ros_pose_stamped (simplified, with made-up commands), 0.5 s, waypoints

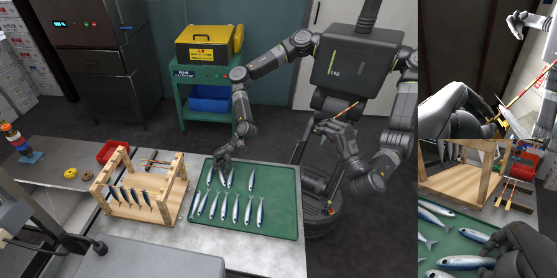R 600 -306 21, 38 19 -91, 43 -90 0, 5, tips 13 32 123, 22 60 126, 7 44 69, -10 40 61, -21 40 55. L 457 25 330, -40 -90 -17, 25 7 -97, 0, tips 16 -39 124, 21 -54 126, 4 -51 125, -13 -48 121, -28 -49 109. Base. Camera 1167 105 876, -57 -46 -68, -58 81 -7
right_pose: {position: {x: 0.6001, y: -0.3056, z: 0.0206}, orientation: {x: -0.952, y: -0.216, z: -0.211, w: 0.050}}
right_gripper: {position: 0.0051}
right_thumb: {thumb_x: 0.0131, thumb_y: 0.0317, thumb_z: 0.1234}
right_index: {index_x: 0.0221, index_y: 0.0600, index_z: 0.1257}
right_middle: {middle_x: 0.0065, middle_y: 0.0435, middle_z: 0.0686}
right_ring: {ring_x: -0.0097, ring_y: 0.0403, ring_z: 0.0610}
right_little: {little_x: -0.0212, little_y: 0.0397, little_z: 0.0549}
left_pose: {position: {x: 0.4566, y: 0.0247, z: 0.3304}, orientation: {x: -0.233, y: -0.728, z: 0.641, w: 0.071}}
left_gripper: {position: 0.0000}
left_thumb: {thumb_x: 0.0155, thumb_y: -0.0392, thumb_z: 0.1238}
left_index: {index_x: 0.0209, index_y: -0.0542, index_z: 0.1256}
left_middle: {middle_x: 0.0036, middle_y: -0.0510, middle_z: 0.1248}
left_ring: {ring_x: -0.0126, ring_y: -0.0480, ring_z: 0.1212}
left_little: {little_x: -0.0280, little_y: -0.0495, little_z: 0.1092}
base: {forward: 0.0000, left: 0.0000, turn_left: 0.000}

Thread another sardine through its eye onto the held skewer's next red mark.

right_pose: {position: {x: 0.5531, y: -0.2538, z: 0.0666}, orientation: {x: -0.932, y: -0.266, z: -0.171, w: 0.176}}
right_gripper: {position: 0.0000}
right_thumb: {thumb_x: 0.0191, thumb_y: 0.0418, thumb_z: 0.1209}
right_index: {index_x: 0.0171, index_y: 0.0502, index_z: 0.1217}
right_middle: {middle_x: 0.0066, middle_y: 0.0436, middle_z: 0.0638}
right_ring: {ring_x: -0.0097, ring_y: 0.0413, ring_z: 0.0574}
right_little: {little_x: -0.0213, little_y: 0.0410, little_z: 0.0517}
left_pose: {position: {x: 0.4563, y: 0.0247, z: 0.3306}, orientation: {x: -0.233, y: -0.728, z: 0.640, w: 0.071}}
left_thumb: {thumb_x: 0.0154, thumb_y: -0.0532, thumb_z: 0.1188}
left_index: {index_x: 0.0208, index_y: -0.0439, index_z: 0.1217}
left_middle: {middle_x: 0.0040, middle_y: -0.0465, middle_z: 0.1229}
left_ring: {ring_x: -0.0121, ring_y: -0.0464, ring_z: 0.1199}
left_little: {little_x: -0.0280, little_y: -0.0494, little_z: 0.1092}
base: {forward: 0.0000, left: -0.0001, turn_left: 0.000}
